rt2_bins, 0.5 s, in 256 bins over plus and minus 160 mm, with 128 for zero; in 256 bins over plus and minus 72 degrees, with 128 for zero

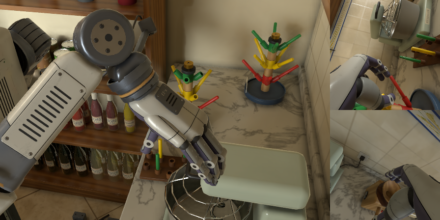R 619 -87 555, 0 0 -100, 100 0 0, 96, tips 15 -12 123, 21 106 124, 4 106 125, -13 107 122, -28 104 102. L 311 475 195, 64 28 -72, -68 64 -36, 35, tips 15 -22 125, 24 -72 125, 6 -72 125, -10 -40 66, -21 -39 59. Base. Camera 740 -461 969, -28 72 -63, 93 36 -1

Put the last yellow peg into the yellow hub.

0 128 128 128 128 128 128 0 128 128 128 128 128 128 128 128 128 128 128 128 128 128 128 161 64 101 146 144 107 161 128 128 128 128 128 128 128 128 128 128 128 128 128 128 128 128 128 128
